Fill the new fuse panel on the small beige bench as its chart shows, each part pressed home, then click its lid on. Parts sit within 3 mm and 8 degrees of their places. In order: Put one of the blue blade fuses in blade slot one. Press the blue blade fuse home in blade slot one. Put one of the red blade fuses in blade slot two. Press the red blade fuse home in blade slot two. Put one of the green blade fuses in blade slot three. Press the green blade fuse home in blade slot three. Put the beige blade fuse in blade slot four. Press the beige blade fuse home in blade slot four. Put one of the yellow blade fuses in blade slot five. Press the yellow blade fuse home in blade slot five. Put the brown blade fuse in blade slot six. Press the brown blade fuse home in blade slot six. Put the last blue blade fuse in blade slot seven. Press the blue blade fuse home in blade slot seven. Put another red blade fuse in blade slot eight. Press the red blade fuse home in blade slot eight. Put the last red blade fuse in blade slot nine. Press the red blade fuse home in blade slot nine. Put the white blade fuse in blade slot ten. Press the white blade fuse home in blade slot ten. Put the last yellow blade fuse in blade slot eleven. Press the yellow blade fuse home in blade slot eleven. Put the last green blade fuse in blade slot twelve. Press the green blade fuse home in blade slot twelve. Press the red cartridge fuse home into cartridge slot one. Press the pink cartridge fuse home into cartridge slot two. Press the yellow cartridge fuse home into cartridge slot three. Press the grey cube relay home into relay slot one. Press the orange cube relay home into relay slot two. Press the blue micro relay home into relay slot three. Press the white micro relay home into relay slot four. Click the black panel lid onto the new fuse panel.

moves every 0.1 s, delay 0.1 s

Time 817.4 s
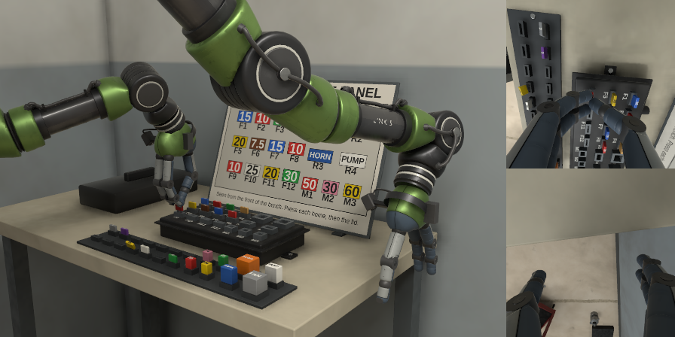C513 R560594457500600500565500576126t500425646i512574647m488574647e502510427 L462575515500600501562499578000t500506646i512494647m488495647e372535468

L498505500t500481489i500515492m500516492
L498506500t500477485i500519490m500520489
L497507500t500477486
L497508499
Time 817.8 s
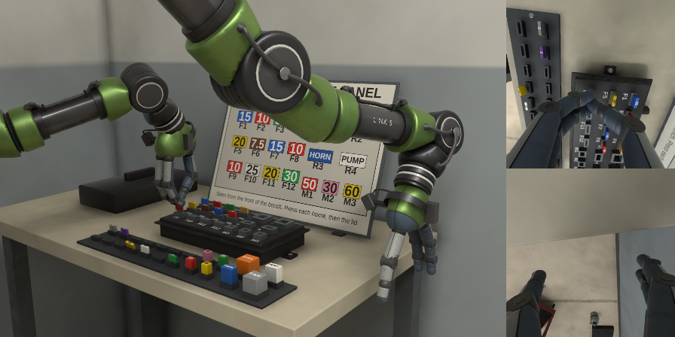C513 R560594457500600500565500576126t500425646i512574647m488574647e502510427 L462576515501600501562499578000t500503644i512496645m488496646e372535468

L497509499
L497510499
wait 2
L497511499
hold
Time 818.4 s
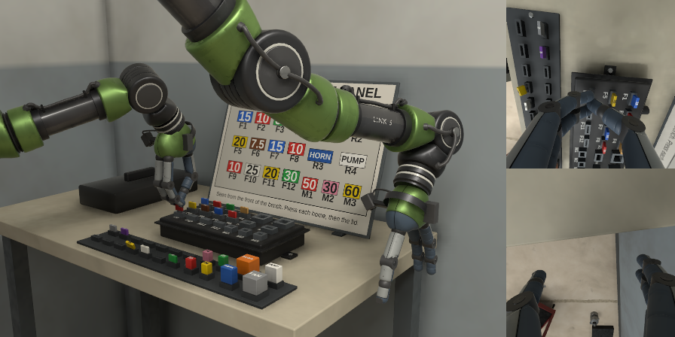C513 R560594457500600500565500576126t500425646i512574647m488574647e503509427 L462576515501600501562498578000t500503644i512496645m488496646e372535468

L497512499
L497513499
L496514499
L496515499
L496516499
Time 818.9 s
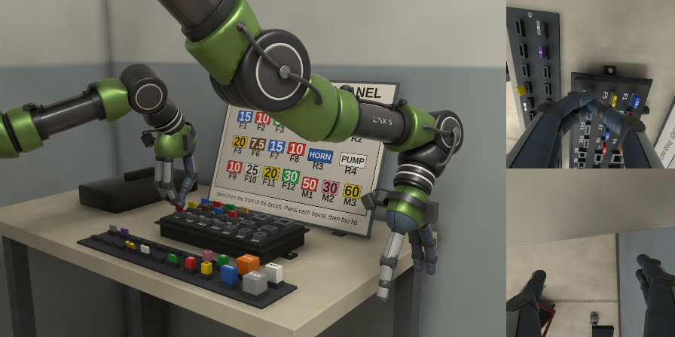C513 R560594456500600500565500576126t500425646i512574647m488574647e503509427 L462576514501600501562498578000t500503644i512496645m488496646e372535468

hold
L496514499
hold
L496514499499500502500
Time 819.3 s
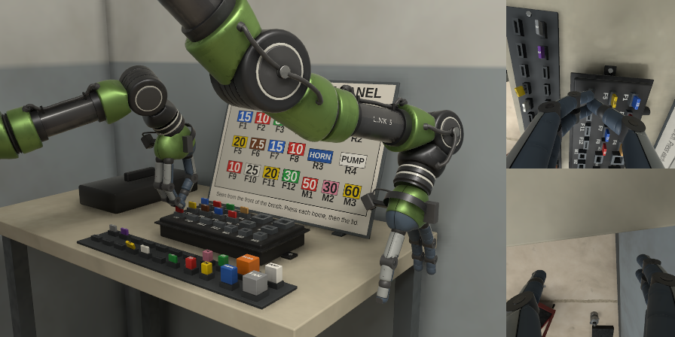C513 R560594456500600500565500576126t500425646i512574647m488574647e503509427 L462577515502600501562498578000t500503644i512496645m488496646e372535468

hold
hold
hold
L496510499
L497506499
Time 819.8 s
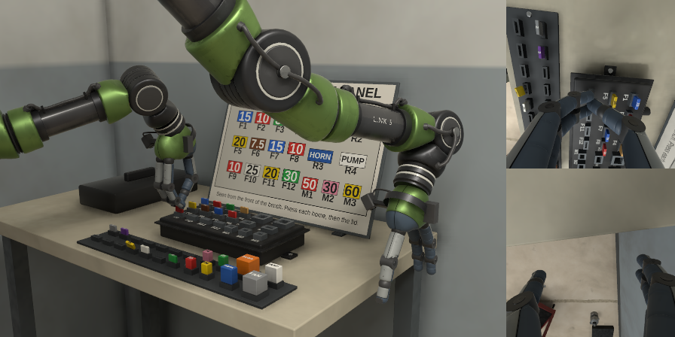C513 R560594456500600500565500576126t500425646i512574647m488574647e503509427 L462577515501600501562498578000t500503644i512496645m488496646e372535468

L497502499
L498498499
L498495499
L498492500t500478486i500517491
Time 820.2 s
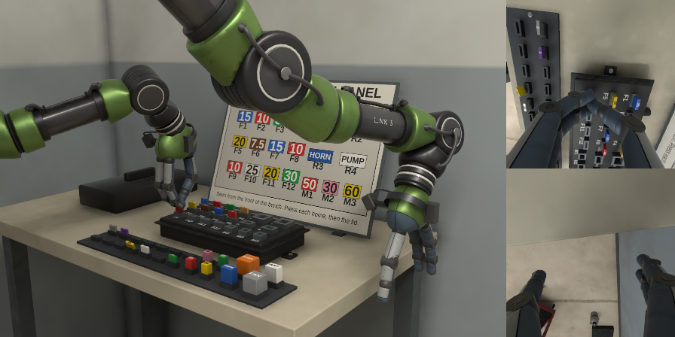C513 R561594457500600500565500576126t500425646i512574647m488574647e502510427 L462577515500600500562500578000t500503644i512496645m488497646e372535468

L498490500t500485491i500511494m500512494
L499490500t500499498i500499499m500500499
L499493500t500512502i500490501m500490501
L499498500t500513502i500490501m500489501
